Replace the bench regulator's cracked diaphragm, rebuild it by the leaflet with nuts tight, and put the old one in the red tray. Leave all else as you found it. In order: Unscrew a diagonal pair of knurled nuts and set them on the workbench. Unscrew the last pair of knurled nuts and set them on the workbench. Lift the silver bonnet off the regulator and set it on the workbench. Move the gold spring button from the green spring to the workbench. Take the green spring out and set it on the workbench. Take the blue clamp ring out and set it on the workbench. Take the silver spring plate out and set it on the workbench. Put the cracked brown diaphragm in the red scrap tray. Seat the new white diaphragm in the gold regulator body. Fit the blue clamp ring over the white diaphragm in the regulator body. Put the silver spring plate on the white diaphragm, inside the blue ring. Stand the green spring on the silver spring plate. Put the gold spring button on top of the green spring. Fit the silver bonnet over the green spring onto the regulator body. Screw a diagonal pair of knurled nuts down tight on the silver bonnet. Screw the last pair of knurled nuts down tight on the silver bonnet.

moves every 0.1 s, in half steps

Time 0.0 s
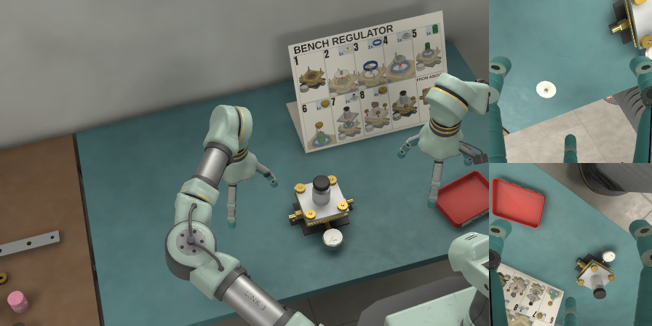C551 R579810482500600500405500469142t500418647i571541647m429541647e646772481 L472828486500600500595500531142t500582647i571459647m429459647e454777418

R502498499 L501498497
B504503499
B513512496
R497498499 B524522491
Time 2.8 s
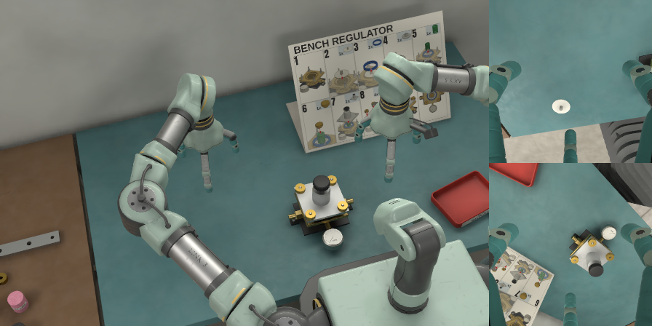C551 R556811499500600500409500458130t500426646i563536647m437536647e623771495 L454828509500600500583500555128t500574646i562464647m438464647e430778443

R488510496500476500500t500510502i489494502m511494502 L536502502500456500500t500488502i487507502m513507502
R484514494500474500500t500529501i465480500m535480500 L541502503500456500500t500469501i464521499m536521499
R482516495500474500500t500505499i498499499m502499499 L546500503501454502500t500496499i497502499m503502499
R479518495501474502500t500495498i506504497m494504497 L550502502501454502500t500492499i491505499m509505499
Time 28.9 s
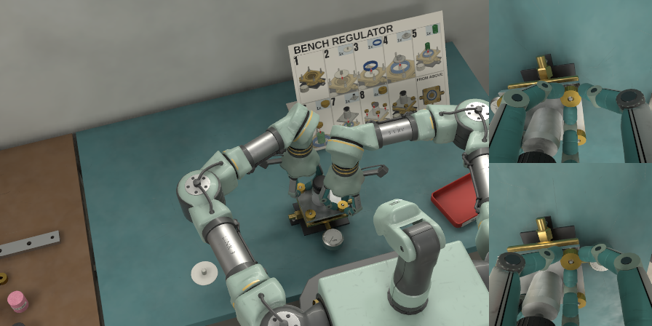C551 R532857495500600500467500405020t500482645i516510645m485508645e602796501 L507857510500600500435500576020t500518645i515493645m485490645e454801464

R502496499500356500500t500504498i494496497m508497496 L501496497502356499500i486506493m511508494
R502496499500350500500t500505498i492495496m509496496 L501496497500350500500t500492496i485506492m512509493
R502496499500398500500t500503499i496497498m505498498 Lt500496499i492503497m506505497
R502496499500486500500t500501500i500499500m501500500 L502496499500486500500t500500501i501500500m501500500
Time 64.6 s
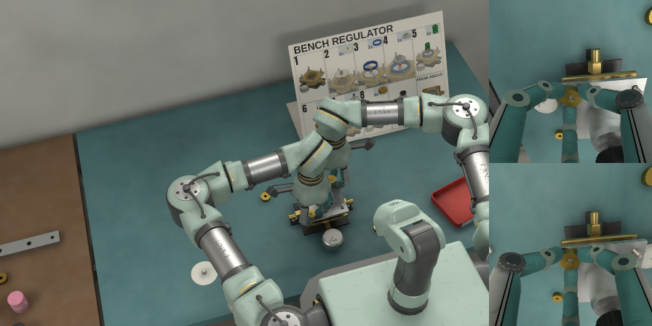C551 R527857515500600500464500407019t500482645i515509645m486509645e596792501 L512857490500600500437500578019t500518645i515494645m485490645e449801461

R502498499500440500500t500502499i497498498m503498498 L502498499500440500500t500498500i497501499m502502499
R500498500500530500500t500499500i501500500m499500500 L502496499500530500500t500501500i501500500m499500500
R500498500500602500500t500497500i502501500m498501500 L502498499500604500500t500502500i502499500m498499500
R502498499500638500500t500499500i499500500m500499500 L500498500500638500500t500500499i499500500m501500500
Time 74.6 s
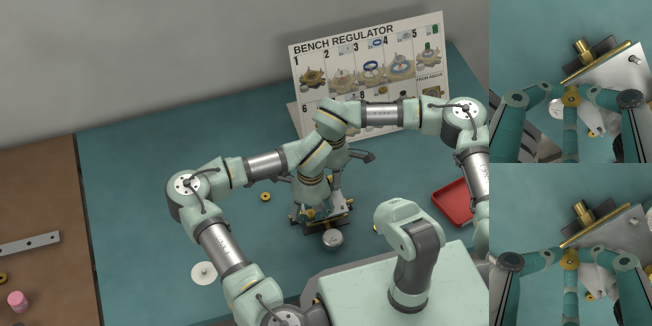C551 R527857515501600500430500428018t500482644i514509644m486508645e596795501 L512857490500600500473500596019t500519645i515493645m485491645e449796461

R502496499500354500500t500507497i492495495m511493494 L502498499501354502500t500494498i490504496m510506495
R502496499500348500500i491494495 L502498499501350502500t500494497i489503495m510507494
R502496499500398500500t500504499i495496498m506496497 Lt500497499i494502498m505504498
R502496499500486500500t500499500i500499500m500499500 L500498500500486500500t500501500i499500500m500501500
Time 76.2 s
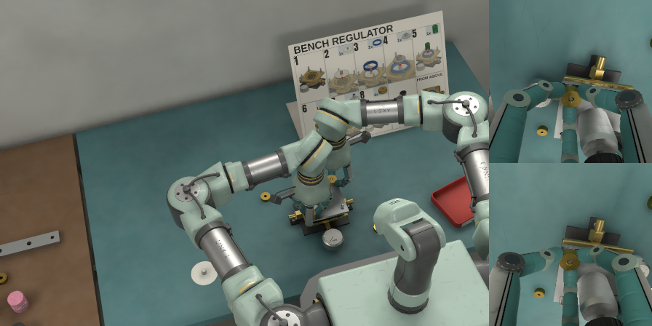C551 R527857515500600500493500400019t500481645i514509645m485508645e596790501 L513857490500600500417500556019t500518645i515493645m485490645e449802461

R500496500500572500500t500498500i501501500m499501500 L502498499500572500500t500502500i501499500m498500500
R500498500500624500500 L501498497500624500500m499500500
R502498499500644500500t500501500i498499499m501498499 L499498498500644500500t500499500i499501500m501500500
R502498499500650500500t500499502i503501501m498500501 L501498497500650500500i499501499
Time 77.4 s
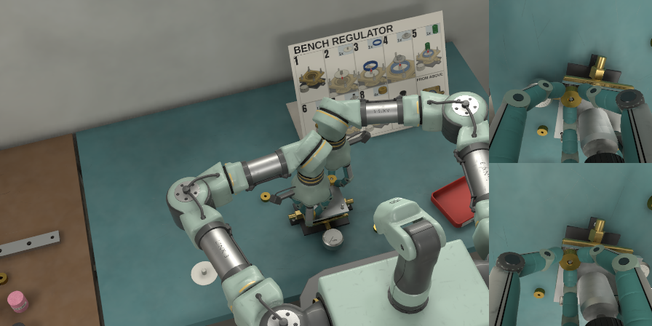C551 R527857515501600500493500400019t500482644i515509645m485508645e595790501 L513857490500600500417500556020t500519645i516493645m485490646e449802461

R502496499501572502500t500499500i501500500m499500500 L499496498501572502500t500502500i501499500m499499500
R502498499501624502500t500499500i501500500 L499498498501624502500i501499500m498499500
R502498499500644500500t500501499i498499499m502499499 L501498497500644500500t500499499i499501499m501500499
R501498497500650500500 L501498497500650500500t500498500
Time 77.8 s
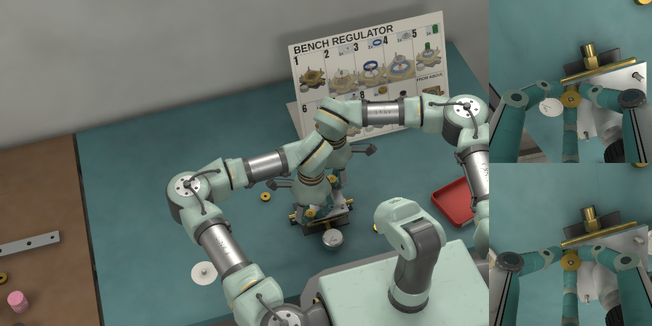C551 R527857515500600500436500423022t500481645i517509645m484510645e596793501 L513857490500600500465500594023t500520645i517492646m483490646e449798461

R501498497500602500500t500501500i496499499m504498498 L501496497500602500500t500503501i500498500m500501500
R500498500500514500500t500506498i490495496m510493495 L501496497500512500500t500498500i493502498m506504498
R502498499500428500500t500510496i486492493m515490492 L502498499500428500500t500492497i487506494m512507494
R502498499500376500500t500506498i492495496m509493496 L502498499500376500500t500490496i486508493m515508492
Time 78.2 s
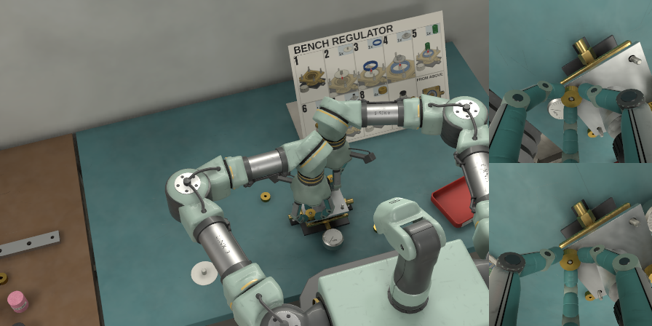C551 R527857515500600500430500429018t500482645i514509645m486509645e596794501 L512857490500600500473500596019t500519645i515493645m485491645e449795461

R502498499500360500500t500506497i491493495m510493494 L502498499500362500500t500495498i490504495m510506495
R502496499500366500500t500508496i490492494m512493493 L502498499500366500500t500495498i489504495m510507495
R502498499500394500500t500510496i488491493m514492492 L500498500500394500500t500493497i487504493m512508493
R502498499500434500500 L500498500500434500500t500492496i485505492m514509492
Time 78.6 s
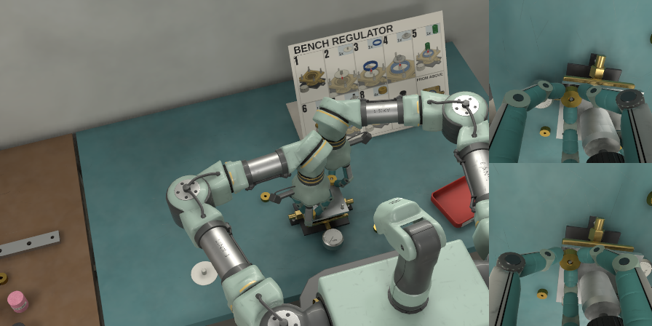C551 R527857515500600500491500400018t500482645i514509644m486509645e595790501 L513857490500600500418500557019t500518645i515493645m485491645e449801461

Rt500509496i489490493 Lt500493497i487504494m512508493
Lt500492497i486506493m514509492
Rt500507497i492492495m511493494 Lt500492496i485506492
Rt500509496i490491494m513493493 Li484506492m514510491
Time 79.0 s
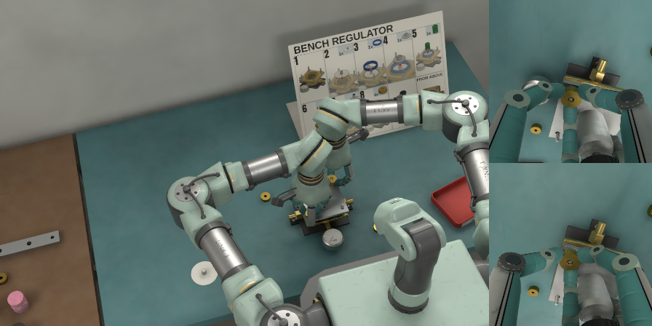C551 R527857515500600500499500400018t500482645i514509644m485509645e595789501 L513857490500600500414500550018t500518645i515493645m485491645e449802461

R500498500501506502500t500507497i492492495m511494495 L501498497500506500500t500494497i488504494m511508494
R500498500501534502500t500502499i497497499m504498499 L502498499500536500500t500498499i496502498m504503498
R502498499501570502500t500499500i501500500m499500500 L500496500500572500500t500501500i501500500m499499500e497488499
R502498499500606500500t500498500i501501500m498500500 L500498500500608500500t500502500i502499500m499498500
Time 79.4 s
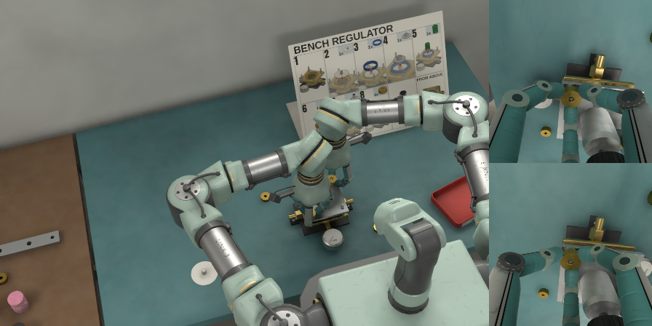C551 R527857515500600500478500402021t500481645i516509645m485510646e596790501 L513857490500600500427500568021t500520645i516492645m484491646e449801461

R502498499500632500500t500501500i498500499m500498499 L499498498500632500500t500499500i500501500m501500500
R502496499500644500500 L501496497500644500500i499501500
R501496497500634500500t500498501i500500501m500499500 L501496497500634500500t500502501i498500500
R501498497500558500500t500503499i493496497m507496497 L501496497500558500500t500497499i491504496m508505496
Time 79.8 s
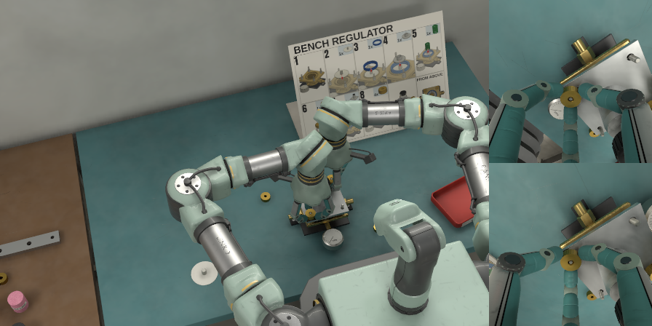C551 R527857515500600500418500443023t500480645i517510646m484510645e596794501 L512857490500600500492500600022t500520645i516491646m484491646e449795461

R501498497500470500500t500508496i486493493m513492493 L501498497500468500500t500491496i485508492m514508492
R502498499500398500500 L502498499502396499500t500491496i487507493m513507493
R502496499500362500500t500505498i491495496m509495496 L502496499502362499500t500495498i491504495m510505495
R502496499500352500500t500506498i490493495m511494495 L502496499500352500500
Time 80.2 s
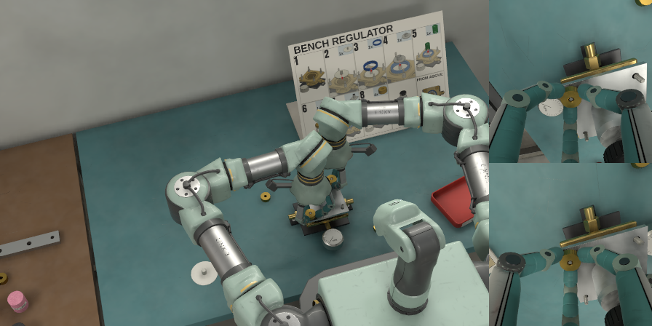C551 R527857515500600500455500411019t500482645i515509645m485509645e596792501 L513857490500600500445500584019t500518645i515493645m485491645e449797461

R500496500502364499500t500505498i492494496m509495496 L501496497500364500500t500496498i492503496m507505496
R500498500502440499500t500502499i497498499m503498499 L501498497500442500500t500499499i497501499m503502499
R500498500500530500500t500499500i501500500m499500500 L501498497501532502500t500501500i500499500m499500500
R502498499500604500500t500499500i501501500 L499498498501604502500t500501500i501499500m499499500
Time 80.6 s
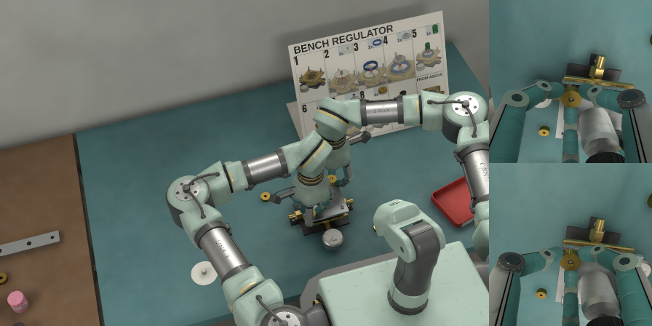C551 R527857515500600500481500402022t500481645i516510646m484510646e595790501 L512857490500600500425500566022t500520645i516491645m483491646e449801461

R502498499500638500500t500501499i499500499m501499499 L500498500500636500500t500499500i499501500m501500500
R501498497500650500500 L502498499500648500500
R501498497500636500500t500498501i500499500m500500501 L501496497500636500500t500500501i497501499m504502498
R501496497501558502500t500503499i493496497m506496497 L501496497500560500500t500495498i490505495m510506495e504492502
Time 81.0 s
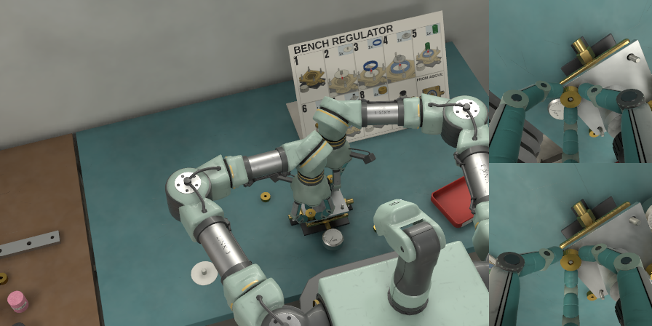C551 R527857515500600500422500437022t500481645i517510645m484510645e596794501 L513857490500600500484500599022t500519645i517491646m484491646e449794461

R501498497500468500500t500508497i487492494m512492494 L501496497500468500500t500490496i484509491m515509492
R502498499500396500500t500509496m513492493 L501498497500396500500t500491496i488507494m512506494
R502498499502366499500t500506498i491494496m509494496 L502498499500364500500t500494497i491505496m509504496
R502496499500364500500t500507497i490493495m510494495 L501496497500364500500i491504496m508505496
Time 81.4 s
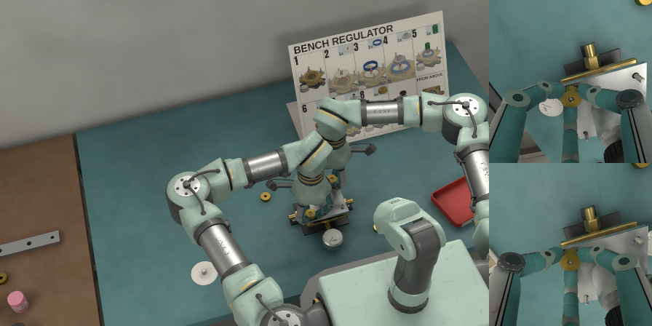C551 R527857515500600500454500411019t500482645i515509645m485509645e596791501 L513857490500600500446500584019t500518645i515493645m485491645e449797461

R502496499500380500500t500506498i492494496m508495496 L501496497500380500500t500496498i492503497m507504497
R502496499500430500500t500502499i497498498m503498498 L502496499500430500500t500498500i497501499m502502499
R502496499500488500500t500499500i501500500m499500500e500508500 L502496499500488500500t500501500i501500500m499500500
R501494497500556500500t500498500i502501500m498501500 L502496499500554500500t500502500i502499500m499499500
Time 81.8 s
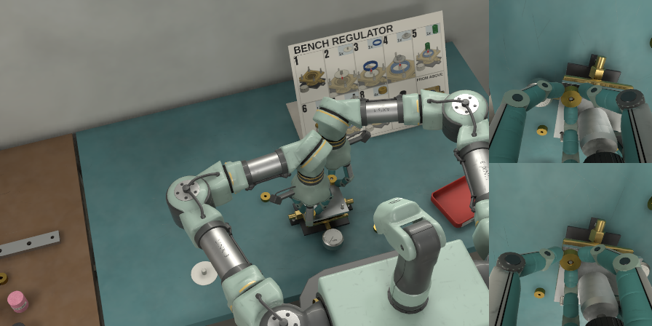C551 R527857515500600500488500401022t500481645i516510645m484510646e595789501 L513857490500600500420500560022t500520645i516492646m484491646e449801461

R501496497500604500500t500501500i499499500m502499500 L501496497500604500500t500499499i499501499m501500499
R501496497500634500500t500497502i502500501m498500501 L499496498500634500500
R501498497501640502500t500502499i495496498m505496498 L501496497500640500500t500501501i498500500m501501500
R501498497500612500500t500508497i488493494m511493494 L501496497500612500500t500496499i491503497m508505497
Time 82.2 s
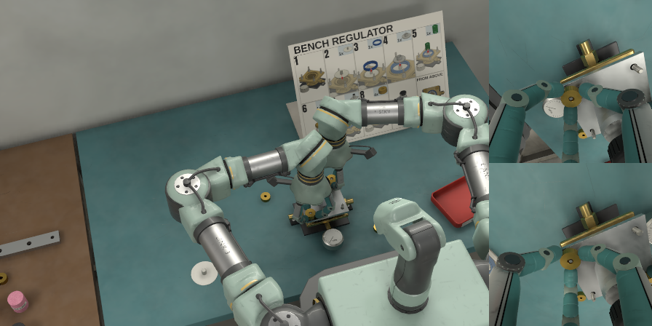C551 R527857515500600500427500431021t500481645i516509645m484509646e596793501 L512857490500600500477500597022t500521645i516492646m484491645e449796461

Rt500512494i484491491m516491491 Lt500490496i485507493m514508493
R502496499500492500500i486492492 L501498497500492500500t500489495i485508492m515508492
R502496499500430500500m514492492 L502496499500430500500m515508492
R502494499500408500500 L502494499500408500500
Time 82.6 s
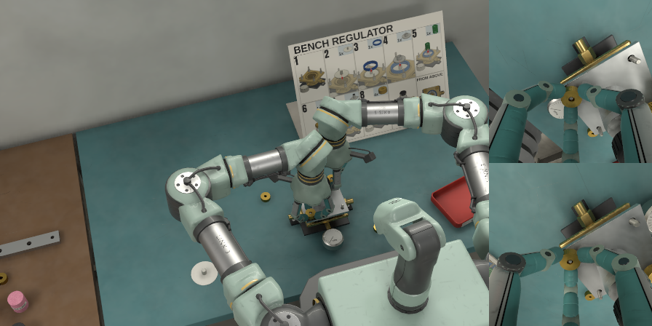C551 R527857515500600500430500429018t500482645i514509645m486509645e596794501 L512857490500600500474500597018t500518645i515493645m485492645e449794461

R502492499502412499500t500509496 L502492499500412500500
R502492499500404500500 L500494500501404502500i485506492
R502494499500390500500 L501494497501390502500e500536500
R502494499500402500500 L501496497501402502500
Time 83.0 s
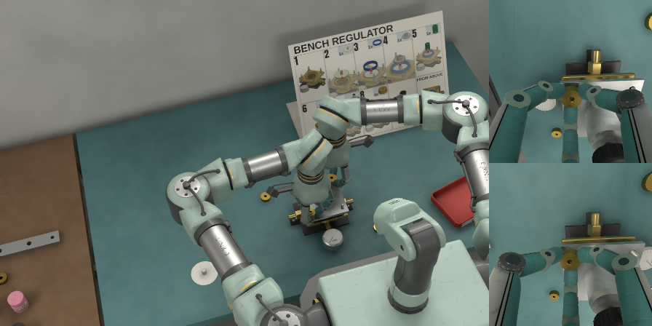C551 R527856515501600500477500403018t500482645i514509645m486509645e595790501 L512856490500600500427500569018t500518645i515493645m485492645e449798461

R502494499501430502500 L501494497500430500500
L502496499500464500500
hold
R502496499500496500500
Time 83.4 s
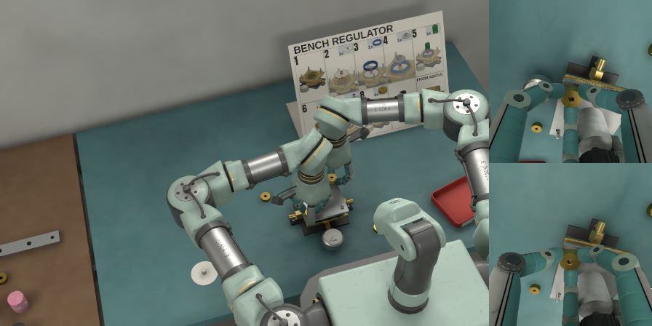C551 R527856515500600500499500400018t500482645i514509645m486509645e596788501 L513856490500600500414500551018t500518645i515493645m485492645e449801461

hold
Ri488490493
hold
R501494497500502500500 L501494497500502500500
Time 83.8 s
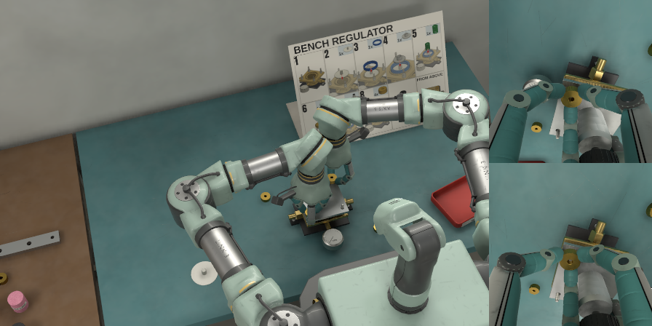C551 R527856515500600500499500400018t500482645i515509645m486509645e596788501 L513856490500600500414500551018t500518645i515493645m485492645e449801461

R502490499500506500500 L501490497500506500500
R502482499500510500500 L501482497500510500500
R502470499500512500500 L502472499500512500500
R505464504502512499500 L495466493500512500500
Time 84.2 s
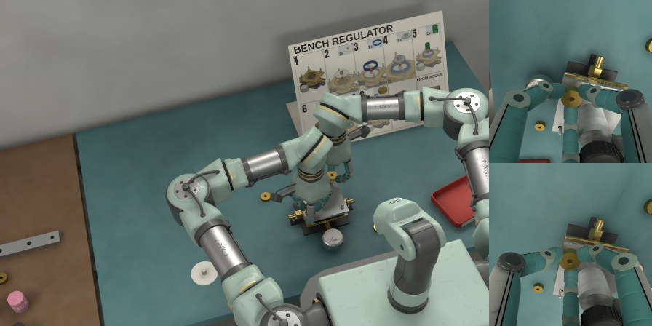C551 R527853516500600500494500400018t500482645i515508645m486509645e596787501 L512853490500600500416500555018t500518645i515493645m485492645e449799461

R511466509500512500500t500510495i486492492m512492493 L490466485500512500500
R524482525500514500500 L476482468500514500500
R539506546500514500500 L459506451500514500500
R552534561500514500500 L446534435500514500500
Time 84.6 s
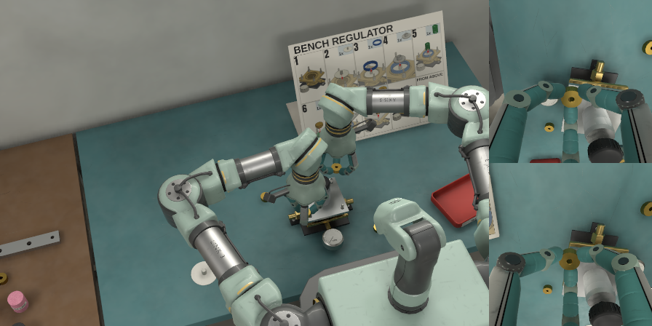C551 R531851520500600500487500401018t500482645i515508645m486508645e598785501 L508851485500600500421500561018t500518645i514493645m485492645e445797459

R559560571500512500500 L438558428500512500500
R557570568500512500500 L442570431500512500500
R549572556502512499500 L452572441500512500500
R537562540503514501500 L465562456500514500500
